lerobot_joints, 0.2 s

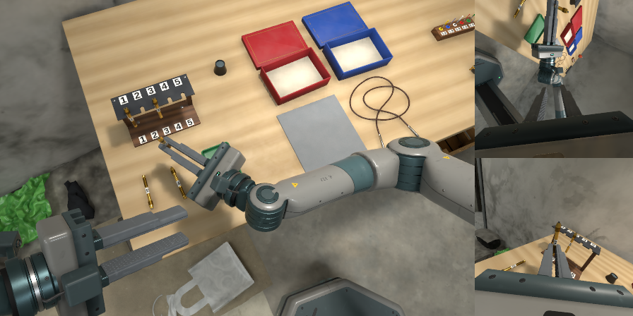R joints 32 32 -47 103 -21 -64 -122, 777 -264 120, 95 -18 -27, -13 -97 18, 7. L joints 78 7 -65 49 -52 93 51, 638 -109 301, -53 -71 -46, 34 -68 66, 34. Torso joints 737. Camera 549 -82 782, 11 -32 -94, -90 -44 4
{"right_j1.pos": 32.5, "right_j2.pos": 32.1, "right_j3.pos": -47.4, "right_j4.pos": 103.0, "right_j5.pos": -21.1, "right_j6.pos": -63.7, "right_j7.pos": -122.3, "right_grip.pos": 5, "left_j1.pos": 78.1, "left_j2.pos": 6.9, "left_j3.pos": -64.9, "left_j4.pos": 49.4, "left_j5.pos": -51.7, "left_j6.pos": 93.3, "left_j7.pos": 51.1, "left_grip.pos": 27, "t1.pos": 737.3}

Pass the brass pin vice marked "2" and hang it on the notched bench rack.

{"right_j1.pos": 33.7, "right_j2.pos": 22.9, "right_j3.pos": -44.4, "right_j4.pos": 93.2, "right_j5.pos": -27.6, "right_j6.pos": -70.1, "right_j7.pos": -115.4, "right_grip.pos": 0, "left_j1.pos": 78.1, "left_j2.pos": 6.9, "left_j3.pos": -64.9, "left_j4.pos": 49.4, "left_j5.pos": -51.7, "left_j6.pos": 93.3, "left_j7.pos": 51.1, "left_grip.pos": 27, "t1.pos": 737.4}
